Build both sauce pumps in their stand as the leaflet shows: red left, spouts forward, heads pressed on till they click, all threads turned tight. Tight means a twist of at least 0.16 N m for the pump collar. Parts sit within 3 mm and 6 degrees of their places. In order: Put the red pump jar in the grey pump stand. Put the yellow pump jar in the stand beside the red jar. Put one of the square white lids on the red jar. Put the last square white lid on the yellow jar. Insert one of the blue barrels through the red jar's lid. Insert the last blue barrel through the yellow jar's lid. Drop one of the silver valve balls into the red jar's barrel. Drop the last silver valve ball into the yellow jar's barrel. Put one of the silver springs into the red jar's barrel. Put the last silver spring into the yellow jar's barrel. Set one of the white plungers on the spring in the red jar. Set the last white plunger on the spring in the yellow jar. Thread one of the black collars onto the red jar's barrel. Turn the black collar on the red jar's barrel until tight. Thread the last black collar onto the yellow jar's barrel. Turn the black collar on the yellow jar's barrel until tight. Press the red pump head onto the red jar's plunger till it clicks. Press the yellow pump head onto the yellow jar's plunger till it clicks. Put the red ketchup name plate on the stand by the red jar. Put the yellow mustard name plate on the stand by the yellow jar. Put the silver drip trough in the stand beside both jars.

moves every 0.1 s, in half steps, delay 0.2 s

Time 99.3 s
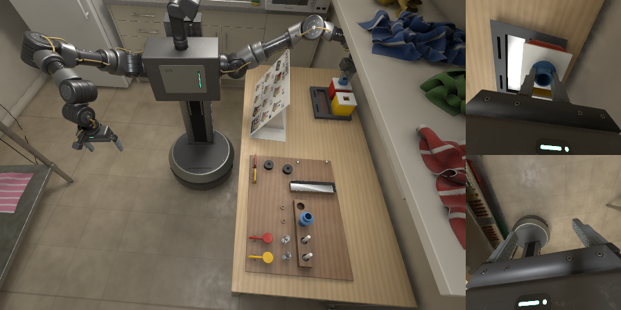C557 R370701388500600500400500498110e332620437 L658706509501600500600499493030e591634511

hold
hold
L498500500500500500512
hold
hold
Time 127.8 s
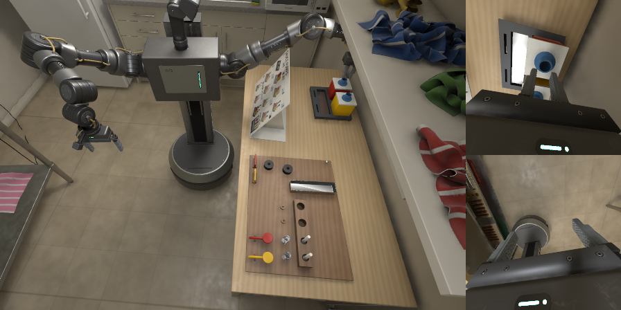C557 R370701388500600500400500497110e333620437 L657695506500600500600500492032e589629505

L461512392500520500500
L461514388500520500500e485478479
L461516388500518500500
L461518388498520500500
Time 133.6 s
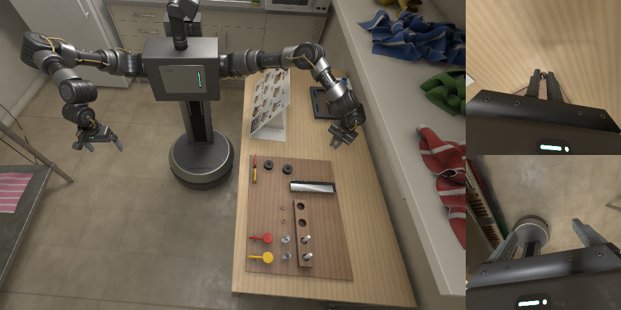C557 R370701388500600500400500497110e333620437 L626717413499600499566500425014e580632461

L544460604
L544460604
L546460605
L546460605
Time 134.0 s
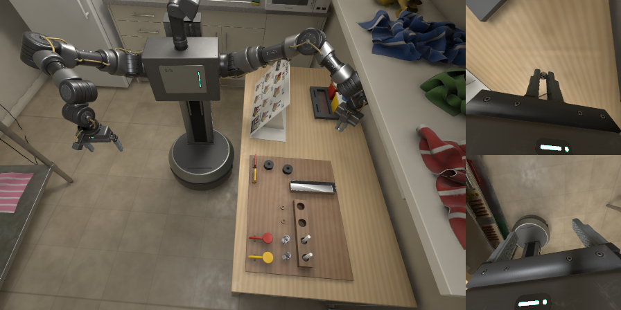C557 R370701388500600500400500497110e332620437 L635710433499600499566500425014e582626474

L546460605
L546460603
L544460604
L544460604
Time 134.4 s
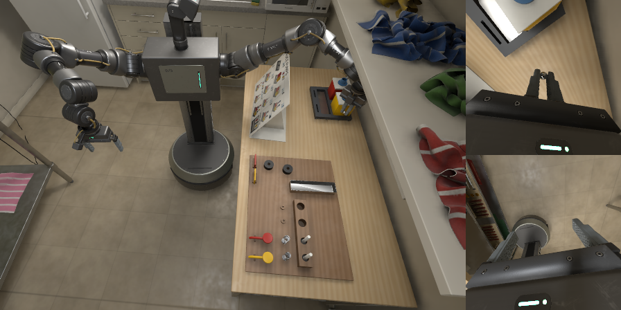C557 R370701388500600500400500497110e332620437 L643703450499600499566500425014e583624482

L544460600
L542468592
L532490572
L523514553
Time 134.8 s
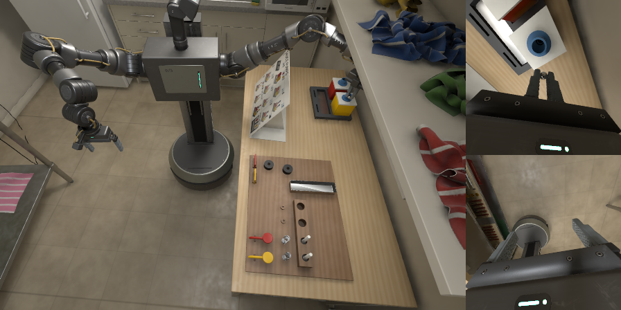C557 R370701388500600500400500497110e332620437 L651695470499600499566500425014e584623489

L512530525
L505530510
L500522500
L500512500
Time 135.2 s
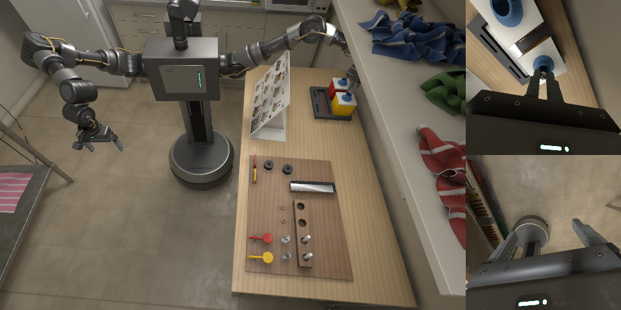C557 R370701388500600500400500497110e332620437 L655698479499600500566500425014e586625493

L500506500
hold
hold
hold
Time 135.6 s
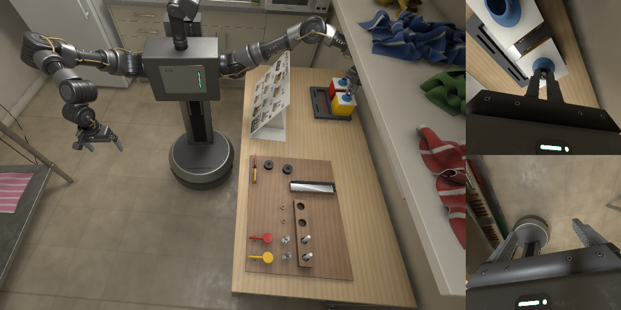C557 R370701388500600500400500497110e333620437 L656701479499600500566500425014e587626494

L498500500500500500512
hold
hold
hold
L500498500
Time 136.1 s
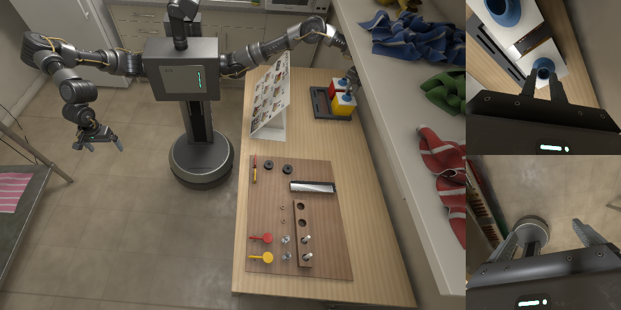C557 R370701388500600500400500497110e333620437 L655701479499600500566500425026e587626494

L500490500
L500484500
L500480500
L500482500
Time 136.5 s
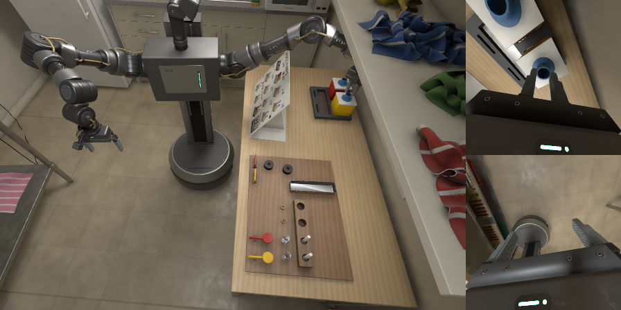C557 R370701388500600500400500497110e333620437 L655700479499600500566500425026e587626494

L500488500
hold
hold
B501500500
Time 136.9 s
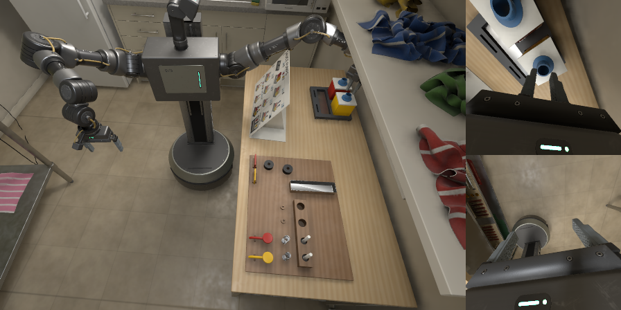C557 R370701388500600500400500497110e333620437 L656697479500600500566500425026e586625492

B508500497
B520500491
B535499484
B548499478
R497506492 L497500488 B557499475
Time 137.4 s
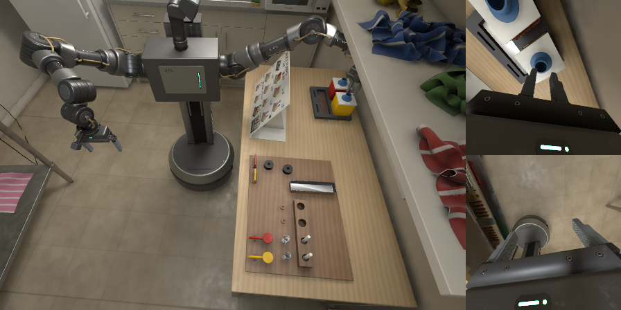C557 R368700385500600500400500499110e331620432 L655697471499600499565500424026e586625481

B562499473
R498500500 B561498472
B558499473
B551499477
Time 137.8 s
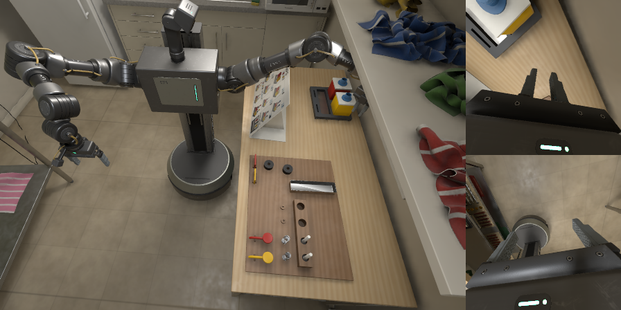C557 R359701368500600500400500505110e326620420 L651697436499600500560500420026e583625455

B540499483
L501500506 B526500487
R501496506 B510500495
B501500487
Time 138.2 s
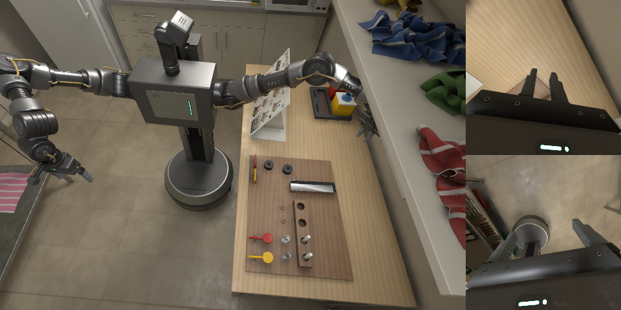C557 R349701352500600501401500512110e319620407 L645697399499600500554500416026e578625424

B499500470
R499498502 L498498499 B500500453
R493506496 L493498489 B500500448
B500500455
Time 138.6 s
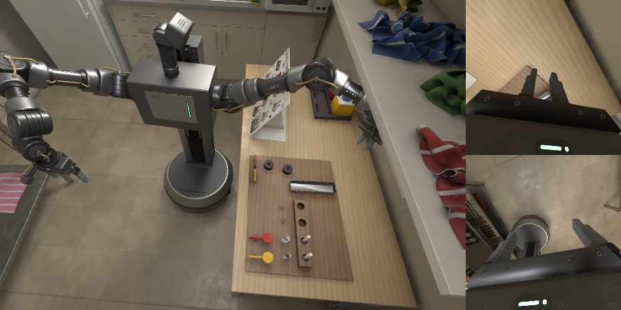C557 R345700355500600500401500516110e317620410 L642697390499600499550500413026e576625416

B500500473
hold
R508496499 L507504506
hold
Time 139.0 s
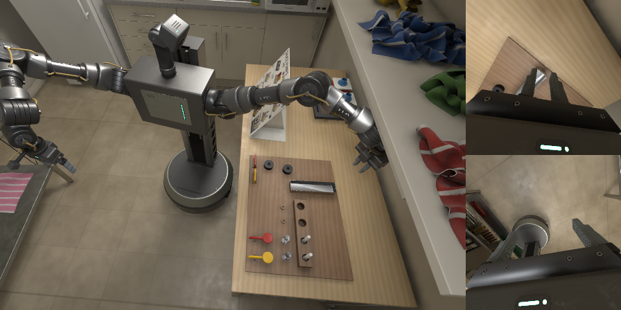C557 R330701367500600500404500529110e310620426 L629697364500600500539500408026e568625399

L500498500
hold
hold
hold
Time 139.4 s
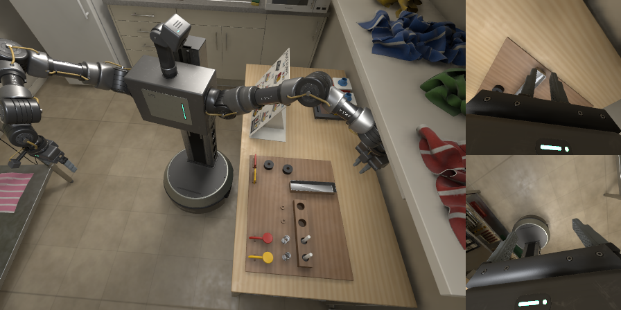C557 R331701367500600500404500528110e310620425 L630697365499600500539500408026e569625399

hold
hold
R498500501
hold
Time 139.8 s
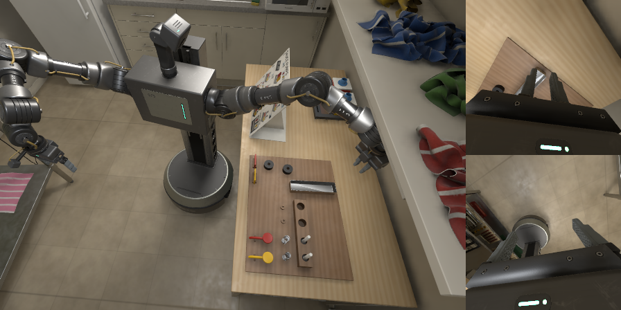C557 R331701367500600500404500529110e310620425 L630697365499600500539500408026e569625399

hold
L500498500
L494484496
R500500500 L487462490
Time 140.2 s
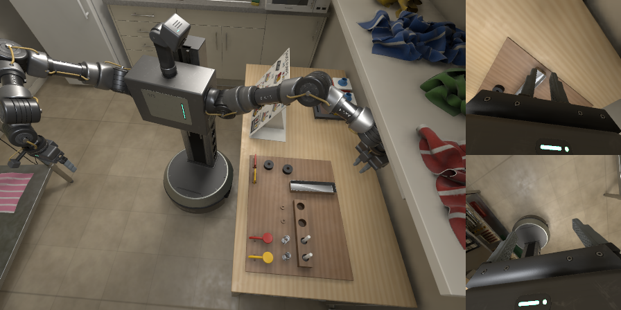C557 R331701367500600500404500528110e310620425 L630697365499600500539500408026e569625399

L465458471500500500514
L437478450
L414506431
L407518423
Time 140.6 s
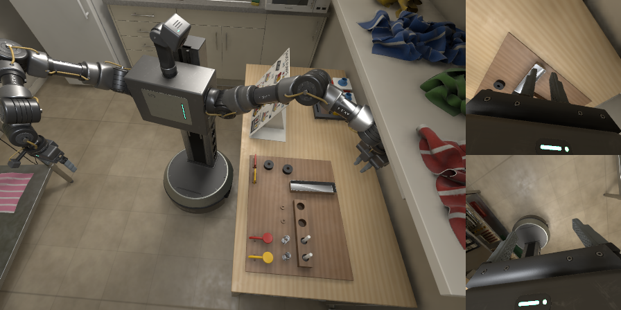C557 R331701367500600500404500528110e310620425 L624691360499600500539500408029e564621397

L404524422
L405522424
L405524424
L404522422
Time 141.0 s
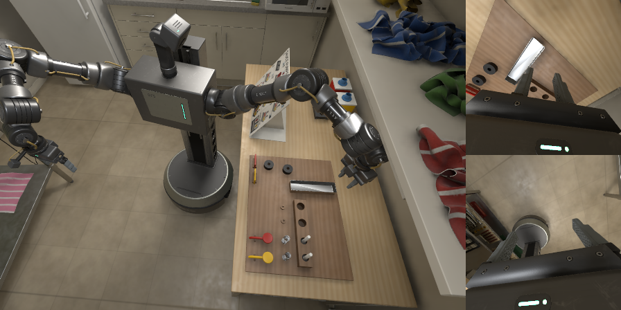C557 R331701367500600500404500528110e310620425 L606695345500600500539500408040e560618395

L404524422
L406524421
L406524421
L404524422
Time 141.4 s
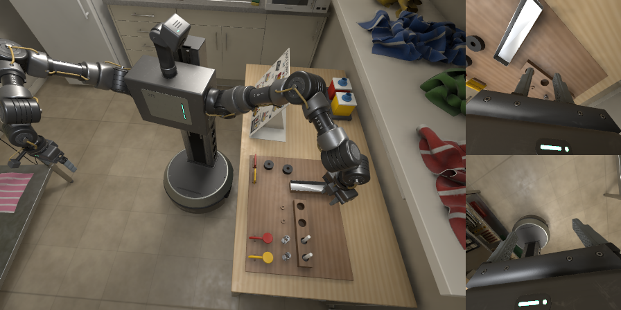C557 R331701367500600500404500528110e310620425 L588700330500600500539500408040e556618388

L405522424
L404522422
L408522425
L414522429
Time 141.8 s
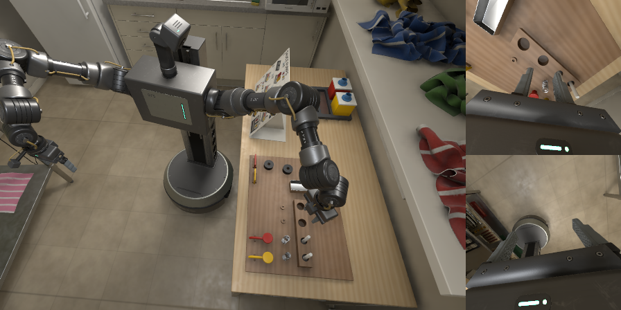C557 R331701367500600500404500528110e310620425 L572704316500600500539501408040e551620380

L430530444500500500500
L452542461
L474548478
L492542490498500501500
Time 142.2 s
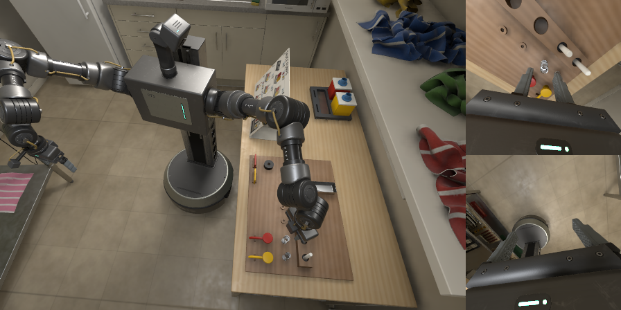C557 R330701367500600500404500528110e310620425 L555711303500600501539501408040e541625367

L499530498
L501518502
L499508503
hold
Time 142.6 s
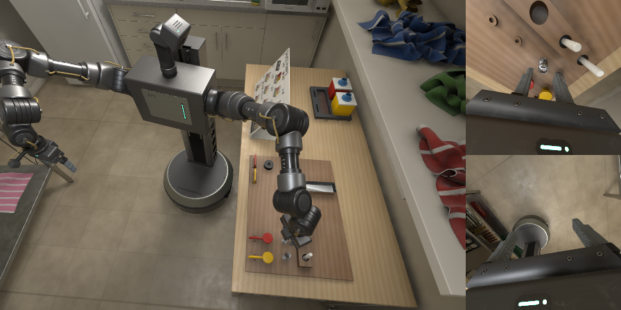C557 R331701367500600500404500528110e310620425 L554717302500600500539500408040e542628365

L500500500
hold
hold
L500514500
L502528499
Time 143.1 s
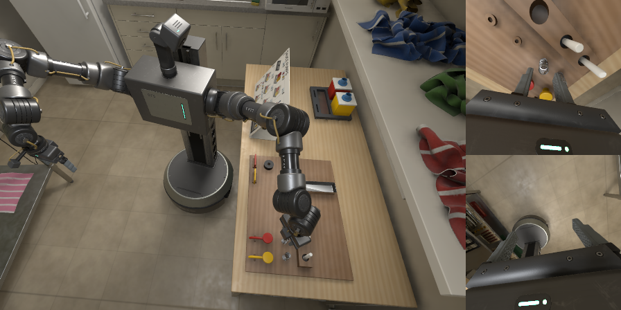C557 R331701367500600500404500529110e310620425 L554718302500600500539500408040e543629365

L502538499
L502536499
L500526500
L500516500
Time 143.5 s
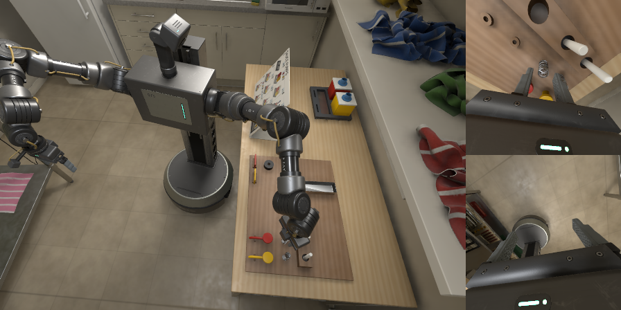C557 R331701367500600500404500529110e310620425 L554723302500600500539500408040e544632364

hold
hold
hold
L500500500500500500476
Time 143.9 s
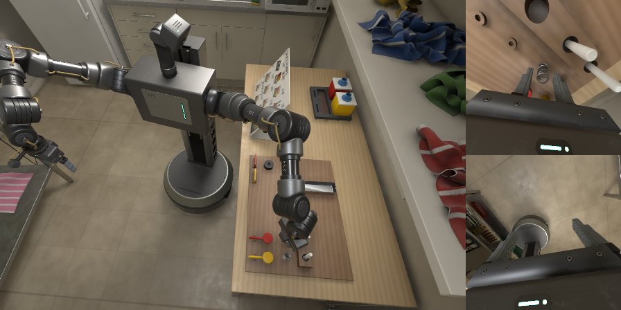C557 R331701367500600500404500528110e310620425 L554726302500600500539500408040e545633363

hold
hold
hold
hold
hold
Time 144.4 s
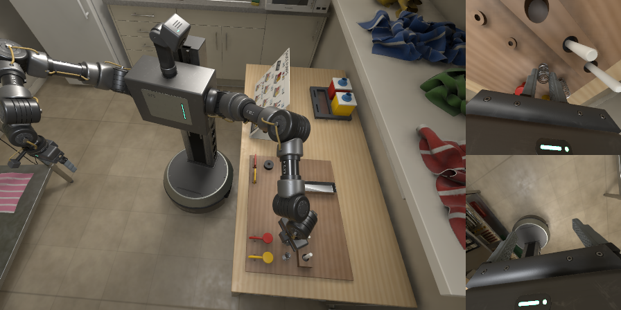C557 R331701367500600500404500528110e310620425 L554726302500600500539500408022e544633363

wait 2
L498486501500500500490
L498470501
L500452500
L501446502
L501454502
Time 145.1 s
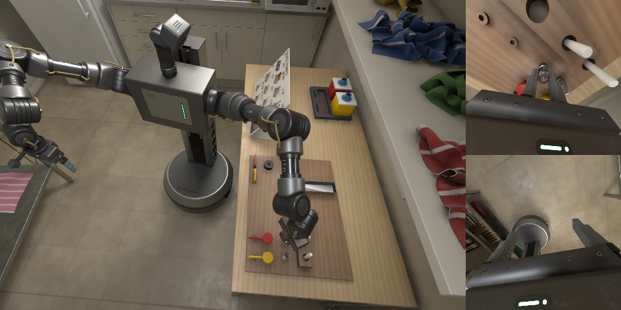C557 R331701367500600500404500528110e310620425 L554722302500600500539500408022e544632364

L501470502
L500486500
hold
hold
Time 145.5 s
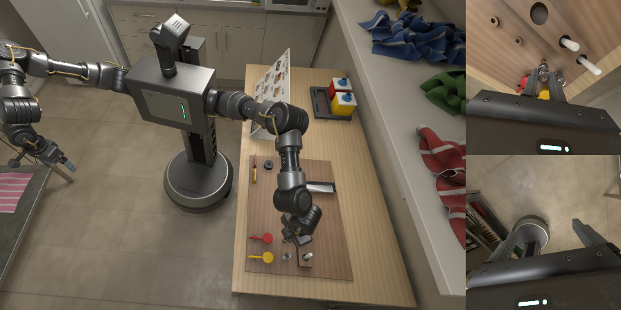C557 R331701367500600500404500528110e310620425 L554714302500600500539500408022e542627366

B499500501
B492500508
B479500521
R503498503 L504498505 B465499536
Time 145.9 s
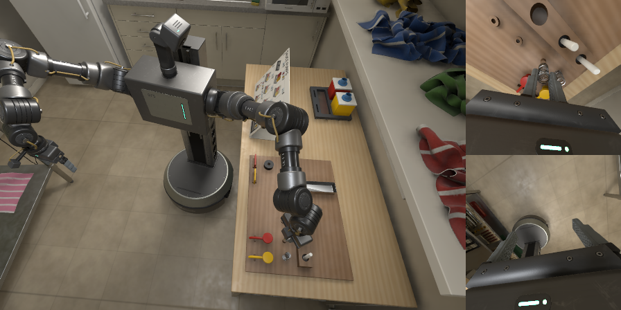C557 R331701367500600500404500528110e310620425 L555714302500600500539500408022e542627366

R507492508 L509494512 B453498549
B443497559
R504496505 L504498507 B439497562
B437496563
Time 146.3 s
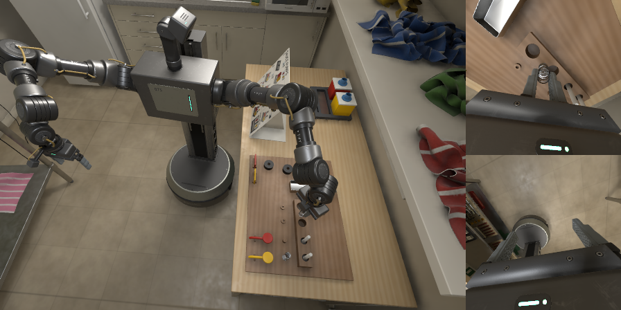C557 R347701370500600500402500517110e318620426 L576714331500600500549500413022e554627388

R498502500 B442497559
B451498549
R498502496 B462498537
L495500492 B476499524
